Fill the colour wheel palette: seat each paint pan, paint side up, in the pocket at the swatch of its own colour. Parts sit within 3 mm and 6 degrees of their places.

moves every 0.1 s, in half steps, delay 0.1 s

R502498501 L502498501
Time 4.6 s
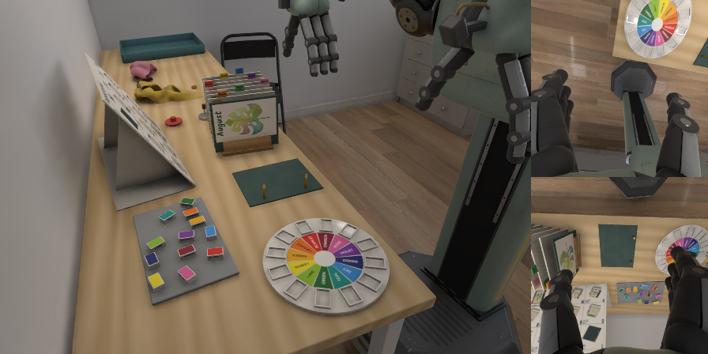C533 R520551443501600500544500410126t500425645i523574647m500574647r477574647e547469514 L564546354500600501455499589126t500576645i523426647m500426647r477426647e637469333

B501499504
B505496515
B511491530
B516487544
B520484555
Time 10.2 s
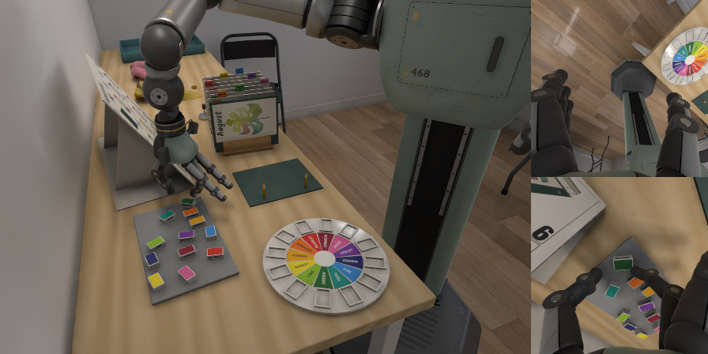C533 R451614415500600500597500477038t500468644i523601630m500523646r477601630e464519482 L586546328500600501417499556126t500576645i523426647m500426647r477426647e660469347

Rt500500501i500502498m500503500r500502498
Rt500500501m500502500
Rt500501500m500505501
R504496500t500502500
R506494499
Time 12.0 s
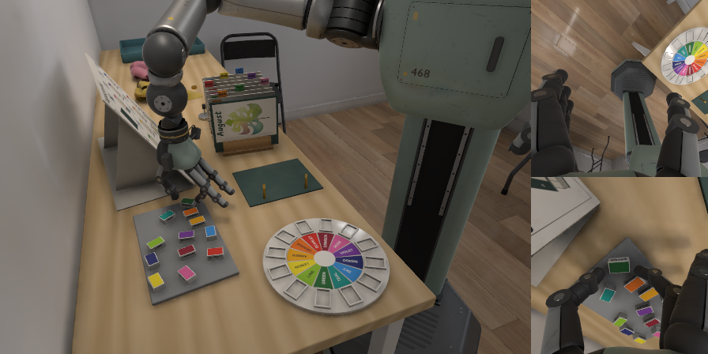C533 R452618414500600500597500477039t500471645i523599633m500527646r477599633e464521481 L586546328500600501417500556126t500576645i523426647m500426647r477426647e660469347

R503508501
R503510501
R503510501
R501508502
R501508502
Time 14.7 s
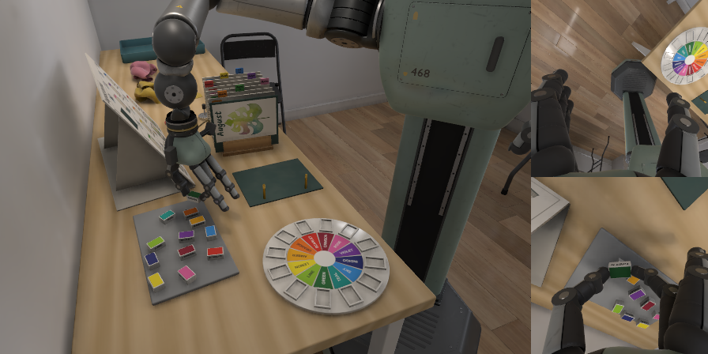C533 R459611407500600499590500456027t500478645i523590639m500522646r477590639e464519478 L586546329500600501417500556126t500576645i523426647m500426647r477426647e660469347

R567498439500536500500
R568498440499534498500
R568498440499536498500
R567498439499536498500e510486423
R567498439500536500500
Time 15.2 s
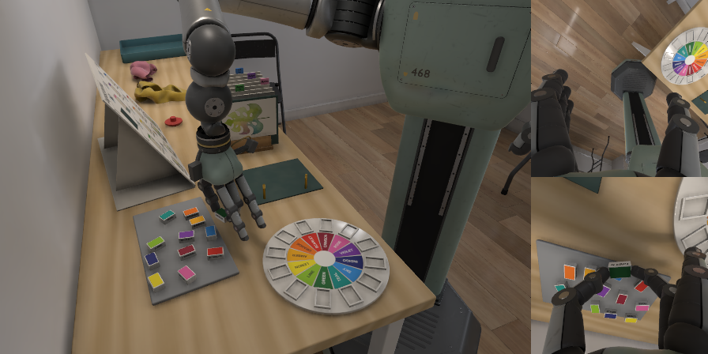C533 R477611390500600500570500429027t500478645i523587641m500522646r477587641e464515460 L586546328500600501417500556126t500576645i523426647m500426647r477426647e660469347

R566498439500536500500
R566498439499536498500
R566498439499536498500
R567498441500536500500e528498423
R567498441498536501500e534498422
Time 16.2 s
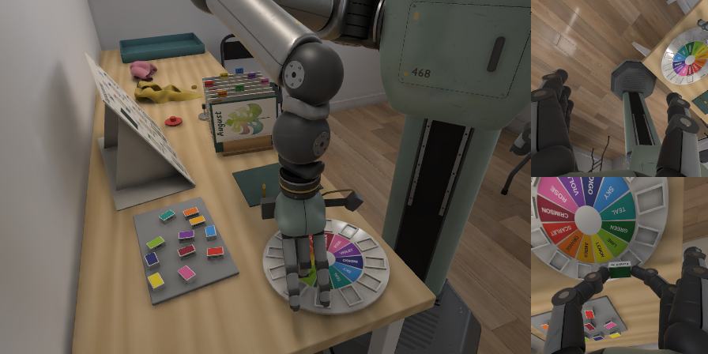C533 R512611356499600501510501401027t500478645i523587641m500522646r477587641e480511418 L586546328500600501417499556126t500576645i523426647m500426647r477426647e660469347

R546516458499534498500e534522451
R529518474499528498500
R516516487497522499500
R506510495498512501500
R502504499500504500500
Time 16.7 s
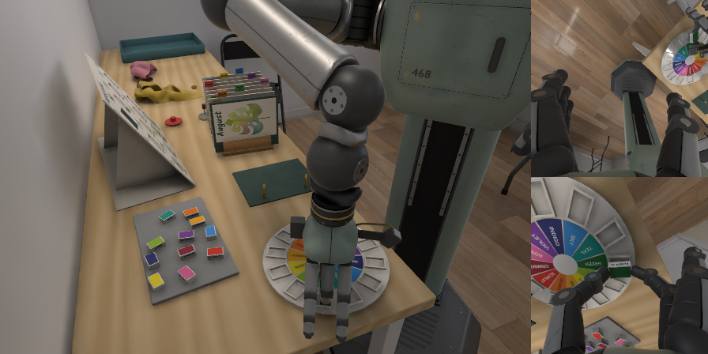C533 R521615348500600500484500401027t500478645i523587641m500522646r477587641e487516407 L586546328500600501417499556126t500576645i523426647m500426647r477426647e660469347

hold
hold
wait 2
R498498505
R498500505
hold
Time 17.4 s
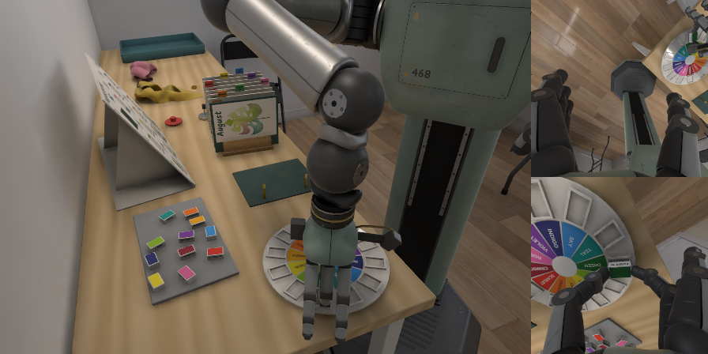C533 R520616348500600501483501401027t500478645i523587641m500522646r477587641e487516407 L586546328500600501417499556126t500576645i523426647m500426647r477426647e660469347

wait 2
R499500503
R497504504498502501500
R497508504
R497510504
R499508503499500498500
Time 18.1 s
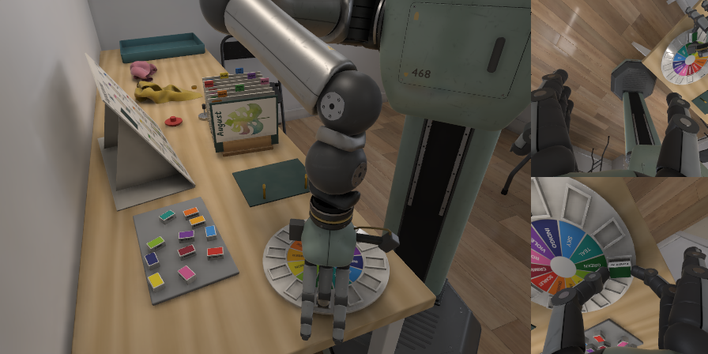C533 R520617348499600500483500402027t500478645i523587641m500522646r477587641e487517407 L586546328500600501417499556126t500576645i523426647m500426647r477426647e660469347

R499508503
R499510503
R499508503
hold
R501500502
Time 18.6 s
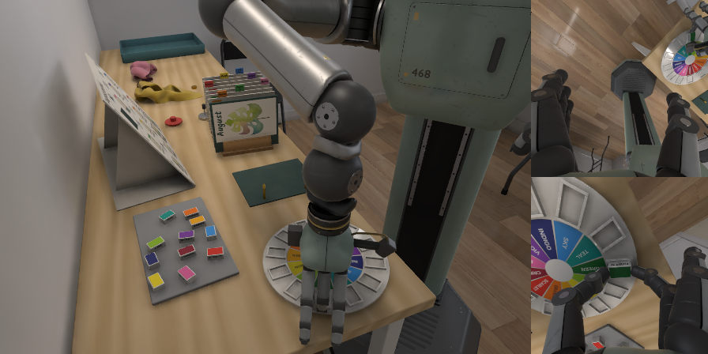C533 R520620348500600500483500402027t500478645i523587641m500522646r477587641e486519407 L586546328500600501417499556126t500576645i523426647m500426647r477426647e660469347

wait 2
Rt500504499m500494499
R499502503t500501500m500499500
Rt500499500m500501500
R499500503
R501498502t500499500m500501500
R501494502t500498500m500501500
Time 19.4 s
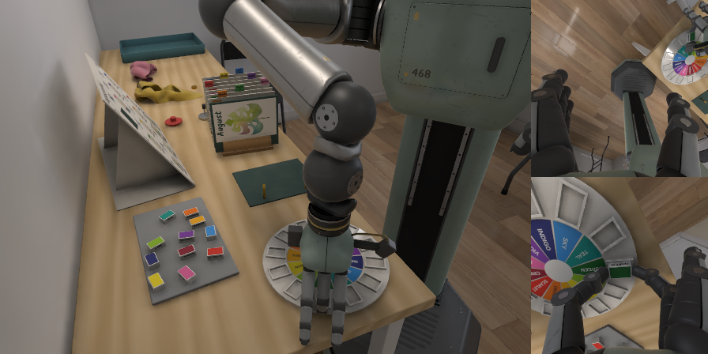C533 R520620348500600500483500402030t500477645i523587641m500524646r477587641e486519407 L586546328500600501417499556126t500576645i523426647m500426647r477426647e660469347

R501486502t500495500m500504500
R499478503t500492500i500507495m500507500r500507495
R491466505500492500500i500511492m500505500r500511492
R478458505500484500500i500511491r500511491
R454468508500480500500i500508494r500508494
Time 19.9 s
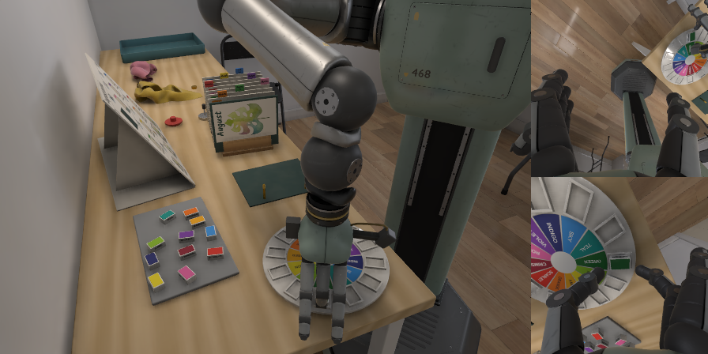C533 R518613349500600500488500401043t500469645i523596635m500530647r477596635e485515410 L586546328500600501417499556126t500576645i523426647m500426647r477426647e660469347

R434482511500476500500i500506495r500506495e484480526
R417492513500476500500
R408496513500476500500i500502498r500502498
R405498513501474502500
R405498513499474503500
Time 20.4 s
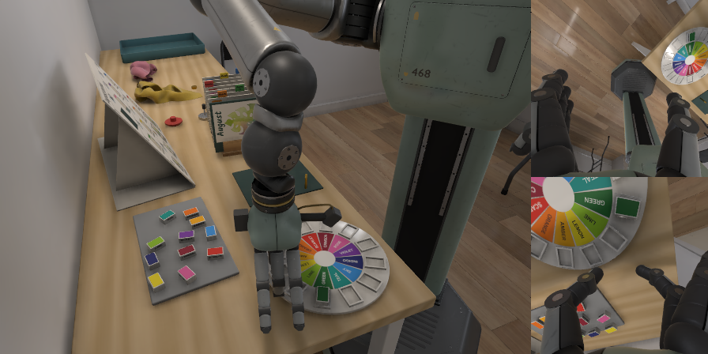C533 R498611351501600500509500400044t500468645i523601630m500530647r477601630e480512417 L586546328500600501417499556126t500576645i523426647m500426647r477426647e660469347

R404498513498474501500i500503497r500503497
R403498516500474500500e489494519
R406498514501474502500
R405496513499476503500
R405498513498476501500
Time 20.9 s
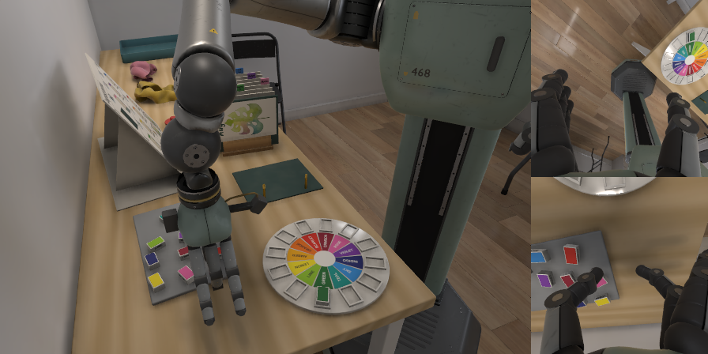C533 R472611355500600500533500405044t500468645i523600631m500530647r477600631e476511423 L586546328500600501417499556126t500576645i523426647m500426647r477426647e660469347

R406500514500474500500e495520498
R420512514501474502500e495530491
R437522510501474502500e497534490
R456522507501478502500e499532489
R478514505498484501500e501520488
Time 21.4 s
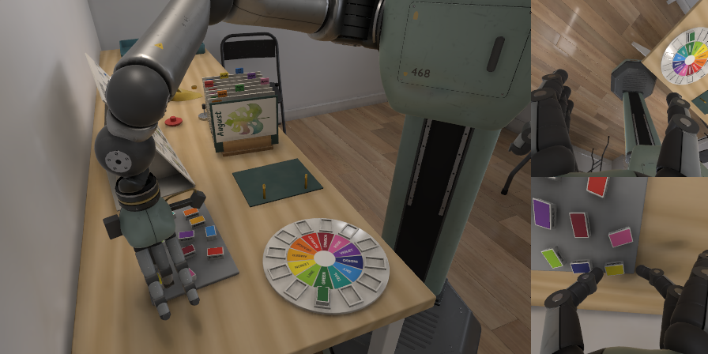C533 R450614357501600500554500416044t500468645i523600631m500530647r477600631e474516424 L586546328500600501417499556126t500576645i523426647m500426647r477426647e660469347

R490506503
R499500503501498502500
hold
hold
hold
